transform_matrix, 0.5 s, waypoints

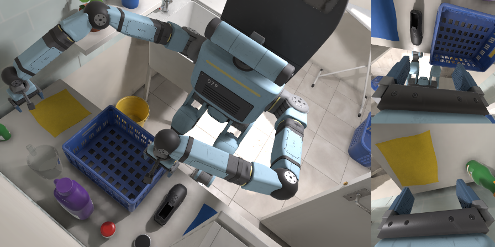R 674 -664 1057, -4 1 -100, 99 -12 -4, 94. L 606 -13 1248, 0 0 -100, 0 -100 0, 94. Camera 935 115 2107, -52 -15 -84, -56 80 20
right matrix: 0.117 0.992 -0.043 0.674 0.993 -0.117 0.007 -0.664 0.002 -0.044 -0.999 1.057; gripper: 0.094
left matrix: 1.000 0.001 0.000 0.606 0.001 -1.000 0.000 -0.013 0.000 0.000 -1.000 1.248; gripper: 0.094

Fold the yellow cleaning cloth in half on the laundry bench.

right matrix: 0.116 0.992 -0.044 0.674 0.993 -0.116 0.008 -0.664 0.003 -0.045 -0.999 0.936
left matrix: 1.000 0.001 0.000 0.606 0.001 -1.000 0.000 -0.013 0.000 0.000 -1.000 1.127
